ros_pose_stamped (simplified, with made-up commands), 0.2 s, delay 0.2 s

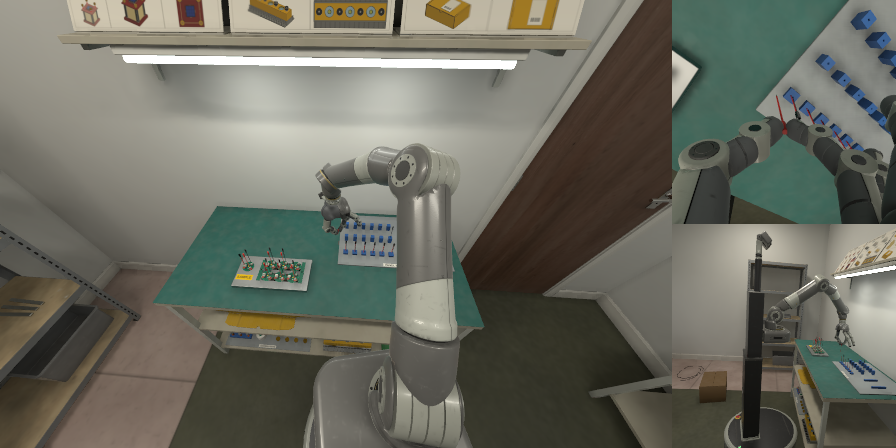R 679 57 180, 5 -10 -99, 45 -88 11, 0, tips 0 -12 176, 30 98 175, 0 11 178, -30 95 176. Base. Head -7 46. Camera 21 146 896, 69 -9 -72, -12 -99 0
pose: {position: {x: 0.6788, y: 0.0571, z: 0.1804}, orientation: {x: 0.971, y: 0.234, z: 0.012, w: 0.056}}
gripper: {position: 0.0002}
thumb: {thumb_x: 0.0000, thumb_y: -0.0124, thumb_z: 0.1757}
index: {index_x: 0.0303, index_y: 0.0977, index_z: 0.1750}
middle: {middle_x: 0.0000, middle_y: 0.0111, middle_z: 0.1779}
ring: {ring_x: -0.0303, ring_y: 0.0954, ring_z: 0.1759}
base: {forward: 0.0000, left: 0.0000, turn_left: 0.000}
head: {pan: -0.123, tilt: 0.799}

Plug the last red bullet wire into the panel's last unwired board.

pose: {position: {x: 0.6405, y: 0.1472, z: 0.1794}, orientation: {x: 0.986, y: 0.156, z: 0.006, w: 0.055}}
gripper: {position: 0.0000}
thumb: {thumb_x: 0.0000, thumb_y: -0.0008, thumb_z: 0.1709}
index: {index_x: 0.0303, index_y: 0.0947, index_z: 0.1766}
middle: {middle_x: 0.0000, middle_y: -0.0068, middle_z: 0.1699}
